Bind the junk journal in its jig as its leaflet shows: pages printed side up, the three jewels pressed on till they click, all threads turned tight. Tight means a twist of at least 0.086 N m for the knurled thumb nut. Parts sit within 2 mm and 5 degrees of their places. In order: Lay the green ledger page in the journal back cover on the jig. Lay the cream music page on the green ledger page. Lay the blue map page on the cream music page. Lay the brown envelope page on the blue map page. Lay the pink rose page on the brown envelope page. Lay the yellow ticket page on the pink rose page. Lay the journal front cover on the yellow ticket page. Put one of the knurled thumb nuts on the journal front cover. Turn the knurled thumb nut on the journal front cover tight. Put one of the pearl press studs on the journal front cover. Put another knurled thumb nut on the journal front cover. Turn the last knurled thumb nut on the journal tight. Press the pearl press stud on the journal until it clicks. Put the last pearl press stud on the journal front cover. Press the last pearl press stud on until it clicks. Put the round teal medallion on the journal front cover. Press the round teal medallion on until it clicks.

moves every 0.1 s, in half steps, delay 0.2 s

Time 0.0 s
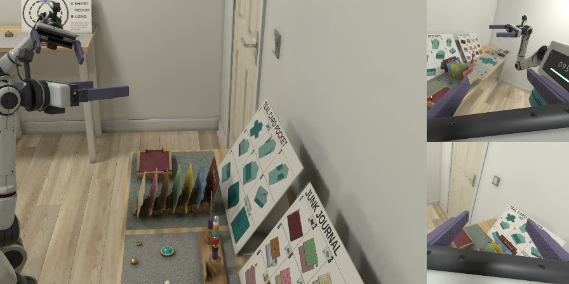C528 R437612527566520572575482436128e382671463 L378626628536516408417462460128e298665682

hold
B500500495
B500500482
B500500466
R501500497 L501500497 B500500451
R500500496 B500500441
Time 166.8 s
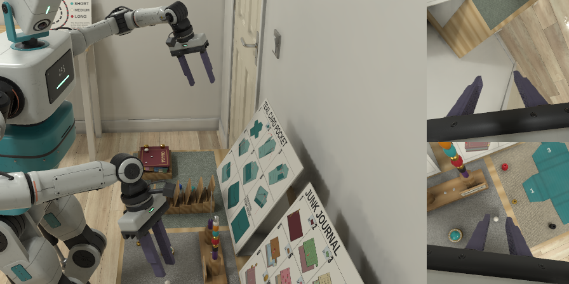C528 R475702466531594486458500409035e387632441 L493659658534594507411530534070e416617701

R508542498
R508532498
R507520496
hold
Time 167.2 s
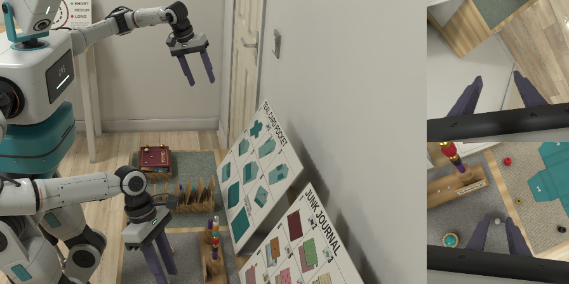C528 R476710466531594486458500409035e390635442 L493659658534594507411530534070e416617701

hold
R500500500500500500465
hold
hold
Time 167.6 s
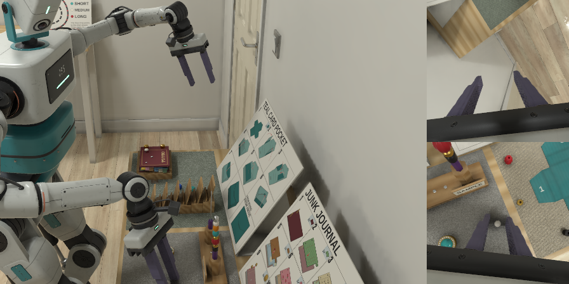C528 R477712466531594486458500409035e390635442 L493659658534594507411530534070e416617701

hold
hold
hold
hold
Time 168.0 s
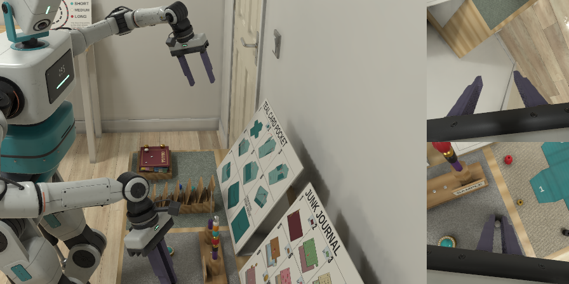C528 R477712466531594486458500409014e390635442 L493659658534594507411530534070e416617701

hold
R499470503
R497440508
R496418513500498500500
R495408525500494500500
R487420554501486502500e509476500
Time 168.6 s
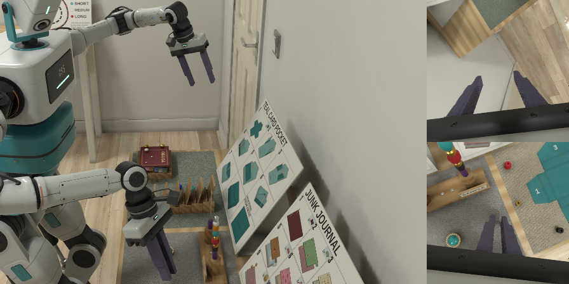C528 R476698468532594486460500409014e389632442 L493659658534594507411530534070e416617701

R479442582499478503500
R475468600498472501500
R473490610500470500500
R471498614500468500500
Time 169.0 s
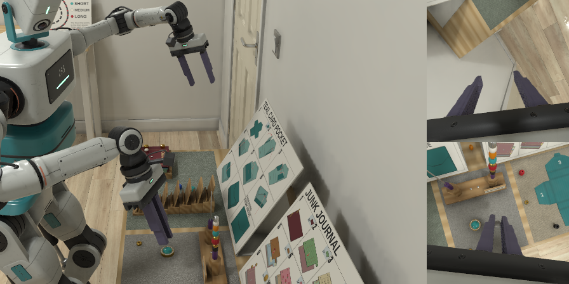C528 R473687484533594490474499404014e392629442 L493659658534594507411530534070e416617701

R471498616501468502500
R471498616501468502500e556504530
R470498617500468500500
R470498617500466500500
